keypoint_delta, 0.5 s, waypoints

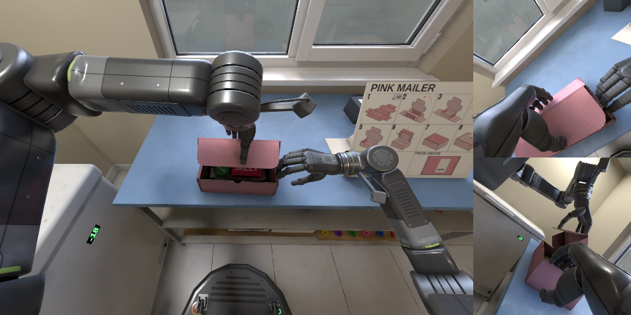R 152 424 261, -63 77 4, -77 -63 4, 54, tips 15 13 124, 21 81 125, 4 83 125, -13 81 122, -27 83 110. L 17 317 290, -1 100 -8, -6 -8 -99, 78, tips 15 -4 124, 21 -98 126, 4 -96 125, -12 -89 122, -28 -91 109. Base. Head 2 43. Camera 494, 0 78 63, 100 1 0

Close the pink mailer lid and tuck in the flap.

R496505500494492498516514498t500500500i499498500m501490500r500500500l500500500 L497523460508522611505457571t500489500i500507500m500506500r499499500l501500500 B500500500
